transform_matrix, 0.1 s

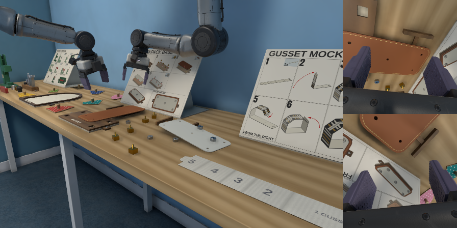R 196 64 139, -8 21 -97, -36 90 23, 82. L 107 200 133, 20 -9 -98, 89 -41 22, 82. Base. Camera -780 -334 275, 94 22 -27, 23 -97 -1
right matrix: -0.928 -0.364 -0.079 0.196 -0.372 0.903 0.212 0.064 -0.006 0.227 -0.974 0.139; gripper: 0.082
left matrix: 0.414 0.888 0.198 0.107 0.910 -0.405 -0.087 0.200 0.003 0.216 -0.976 0.133; gripper: 0.082
base: 0.000 0.000 0.000

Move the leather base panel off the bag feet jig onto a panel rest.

right matrix: -0.768 -0.628 -0.130 0.181 -0.641 0.752 0.153 0.067 0.002 0.201 -0.980 0.123
left matrix: 0.492 0.855 0.165 0.051 0.871 -0.483 -0.093 0.188 0.001 0.189 -0.982 0.117
